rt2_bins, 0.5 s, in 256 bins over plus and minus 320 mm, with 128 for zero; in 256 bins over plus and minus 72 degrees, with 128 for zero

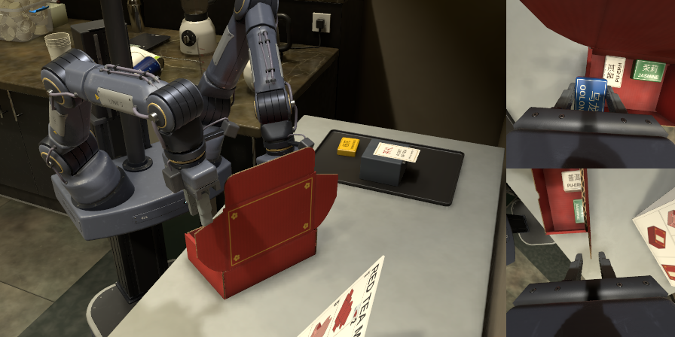R 586 -115 242, -1 12 -99, 100 2 -1, 30. L 502 157 110, 26 1 -97, 3 -100 0, 55. Base. Camera 1287 -464 796, -71 48 -51, 57 82 -3

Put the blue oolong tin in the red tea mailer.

0 128 128 128 128 128 128 185 126 74 127 128 128 125 141 128 128 128
